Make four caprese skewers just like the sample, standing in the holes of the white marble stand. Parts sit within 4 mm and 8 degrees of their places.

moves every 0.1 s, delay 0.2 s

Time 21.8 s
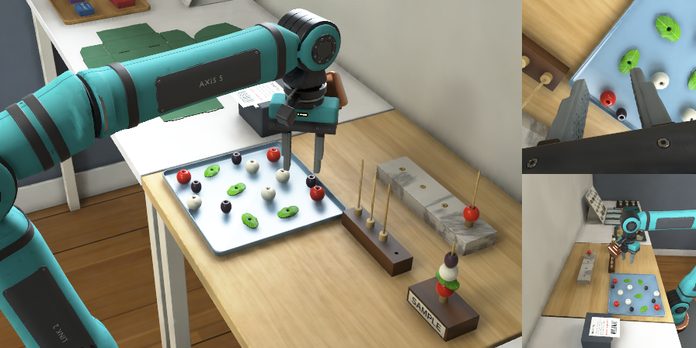C534 R513676513500600496402500521041

R456538504503507500500
R467531503
R481519502
hold
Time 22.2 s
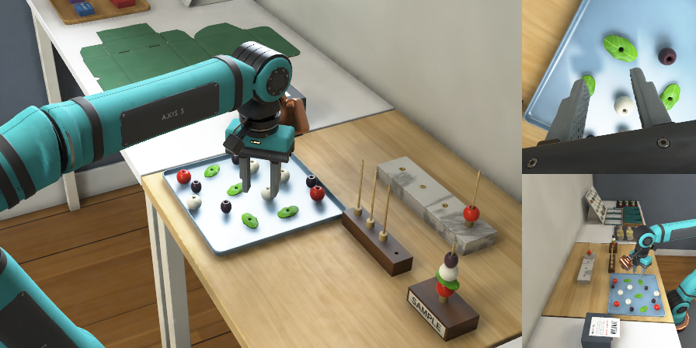C534 R498689515500600499405501530041

hold
hold
hold
R499500499500489500500
R499500498500478500500
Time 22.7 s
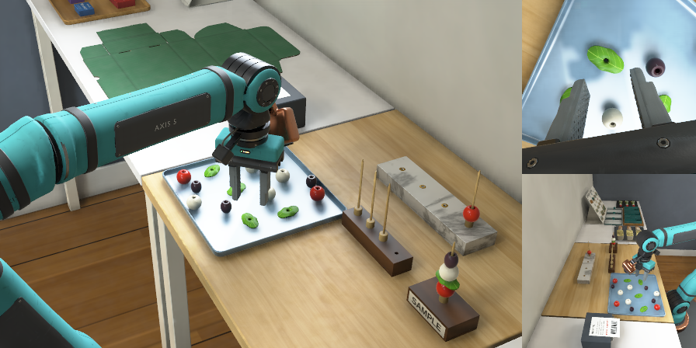C534 R495691515500600500405500530041

R499499497500469500500
R499499497500466500500
R499499497500465500500
R499499497500465500500
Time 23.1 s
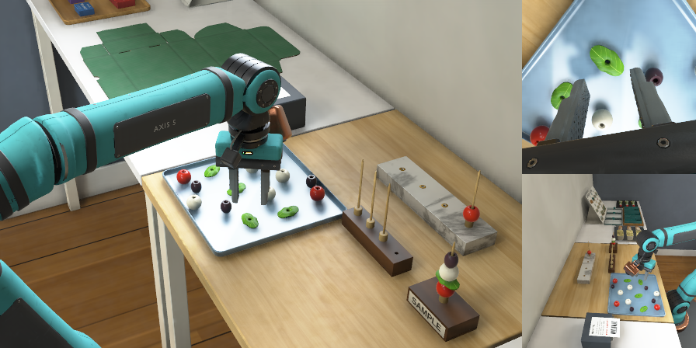C534 R495691515500600500400500502041

R499499496501465500500
R500499496501468500500
R500499497500477500500
hold
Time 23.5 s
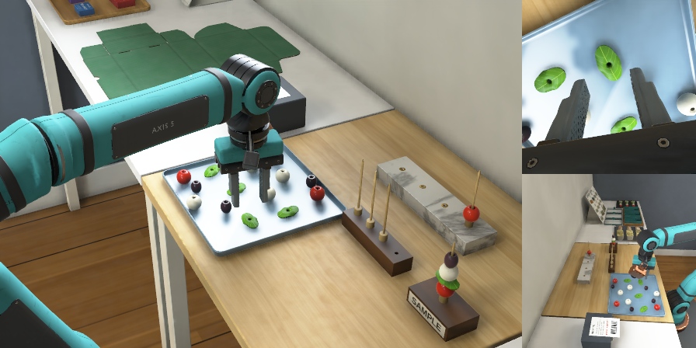C534 R495691514500600500407500463041

hold
R499500500500499500500
hold
hold
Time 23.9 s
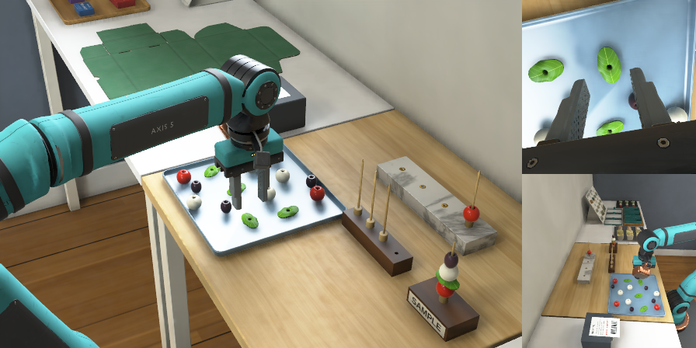C534 R495691513500600500412500453041

hold
R500511499500499500500
R500522499500499500497
R500531499
R499529500500499500497
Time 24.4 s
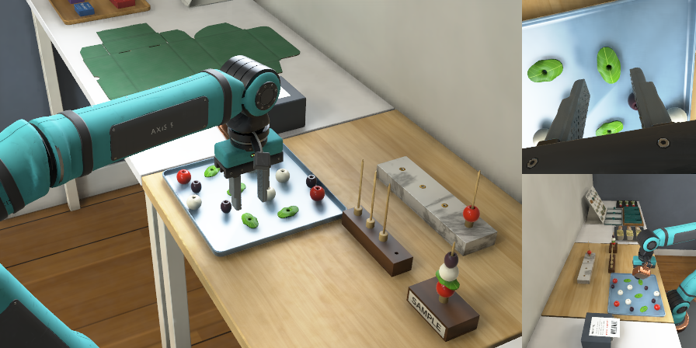C534 R495693513500600500412500452040

R499520500
R499510500500500500497
hold
hold
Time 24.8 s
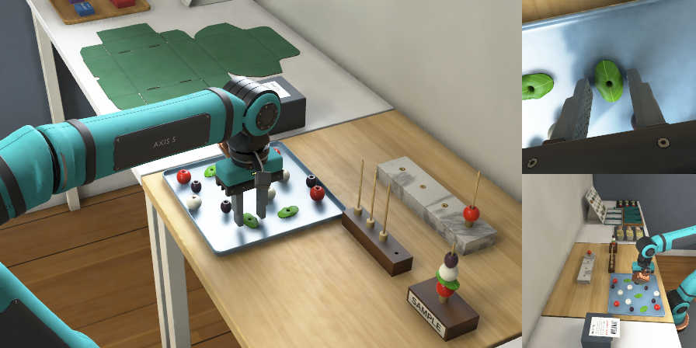C534 R495702513500600500413500451032

hold
R500499499500500500497
hold
R499499499500500500497
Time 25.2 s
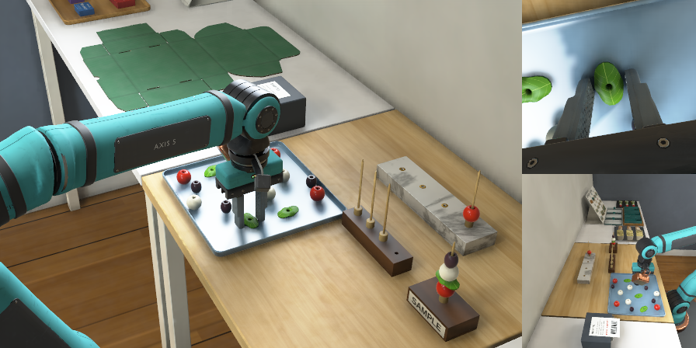C534 R495702513500600500412500452029

R499499500
R499500500500500500497
hold
hold
